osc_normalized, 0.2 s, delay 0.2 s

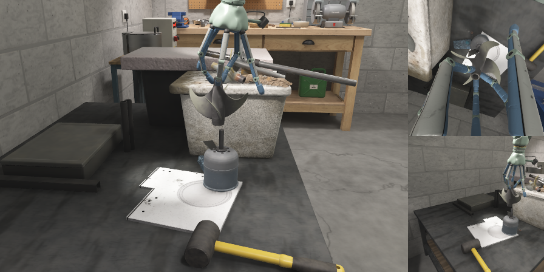R 624 116 323, 19 3 -98, -14 99 1, 17, tips 0 -13 189, 113 -37 185, 9 12 190, -9 13 190, -102 -33 189. Camera -66 747 512, 72 -60 -35, -64 -77 0

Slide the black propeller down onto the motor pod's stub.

[0.005, -0.017, -0.018, 0.000, 0.000, 0.000, 0.53, 0.000, 0.000, 0.000, 0.000, 0.000, 0.000, 0.000, 0.000, -0.006, 0.000, -0.006, -0.006, 0.000, 0.000, 0.000]
